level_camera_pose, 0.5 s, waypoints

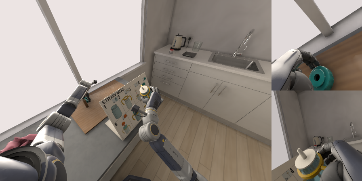R 66 365 408, -29 35 89, 70 -55 45, 53, tips 14 13 124, 21 81 125, 4 82 125, -12 80 121, -27 78 109. L -450 597 582, 0 100 -1, 87 0 -50, 65, tips 15 -7 125, 24 -87 125, 6 -87 125, -10 -40 66, -21 -39 59. Base. Head 10 40. Camera 628, 0 65 76, 100 0 0
R517591352471535589570445545053t500500500i500500500m500500500r500500500l500500500 L387649396500600499587500450065t500500500i500500500m500500500r500500500l500500500 B500500500 E500500

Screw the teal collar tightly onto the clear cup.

R517591352471535589570445545038t501524496i500487499m501492498r500499500 L387650396500600500586500450039t500489500i500511500m500512500r500499500l499499500 E499500
